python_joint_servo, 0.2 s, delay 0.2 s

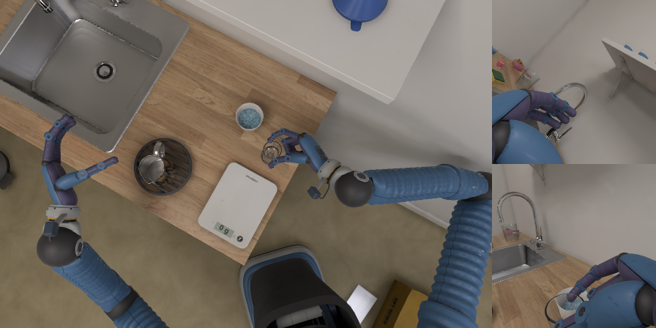R joints 75 47 -53 131 -138 67 -75, 662 -39 146, 26 74 -62, 97 -20 17, 33, tips 15 8 145, 15 75 142, 6 37 67, -9 36 58. L joints 50 35 5 116 49 -63 94, 770 358 330, 56 -83 3, -83 -56 -2, 116, tips 15 27 139, 23 -111 142, 6 -111 142, -11 -111 137. Torso joints 250. Camera 531 71 1039, 13 -3 -99, -28 -96 0
right.servo_j([1.313, 0.820, -0.931, 2.295, -2.401, 1.175, -1.315])
right.gripper.move(0.033)
right.move_thumb(0.015, 0.008, 0.145)
right.move_index(0.015, 0.075, 0.142)
right.move_middle(0.006, 0.037, 0.067)
right.move_ring(-0.009, 0.036, 0.058)
left.servo_j([0.876, 0.618, 0.079, 2.031, 0.861, -1.091, 1.640])
left.gripper.move(0.116)
left.move_thumb(0.015, 0.027, 0.139)
left.move_index(0.023, -0.111, 0.142)
left.move_middle(0.006, -0.111, 0.142)
left.move_ring(-0.011, -0.111, 0.137)
torso.move(0.250)

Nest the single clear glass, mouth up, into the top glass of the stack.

right.servo_j([1.285, 0.824, -0.933, 2.302, -2.437, 1.151, -1.304])
right.gripper.move(0.018)
right.move_thumb(0.015, 0.018, 0.146)
right.move_index(0.016, 0.061, 0.139)
right.move_middle(0.006, 0.037, 0.066)
right.move_ring(-0.009, 0.035, 0.058)
